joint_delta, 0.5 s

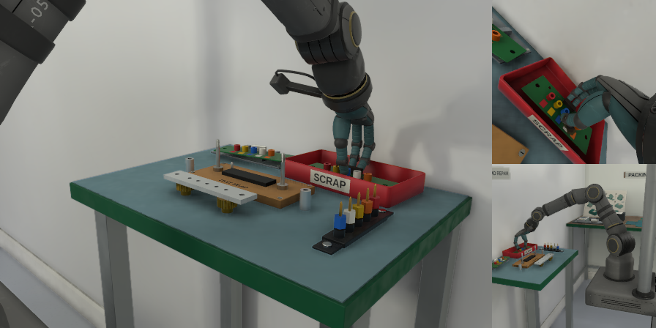R joints 34 30 37 91 -29 28 16, 602 -26 30, 1 1 -100, 100 -1 1, 23, tips 13 21 104, 20 58 105, 5 56 105. Torso joints 386. Base. Camera 39 -319 206, 72 64 -27, 67 -74 0

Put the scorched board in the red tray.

R491507487509490482510485t500506499i500497499m500498499 B500500500
